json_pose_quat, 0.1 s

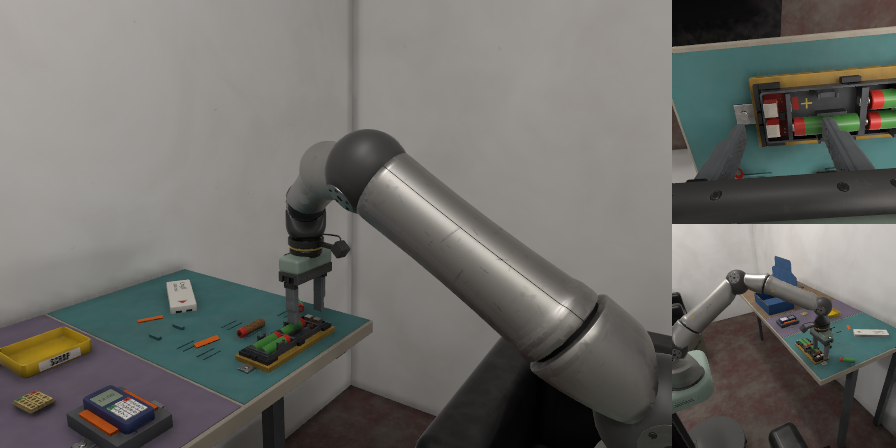R 628 -208 43, 0 1 -100, 0 100 1, 72. Base. Camera 60 512 436, 55 -80 -23, -82 -57 0
{"arm": {"position": [0.628, -0.208, 0.043], "rotation": [0.002, -0.001, 1.000, 0.007], "gripper": 0.072}, "base": [0.000, 0.000, 0.000]}

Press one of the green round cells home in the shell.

{"arm": {"position": [0.628, -0.207, 0.048], "rotation": [-0.001, -0.002, 1.000, 0.001]}}
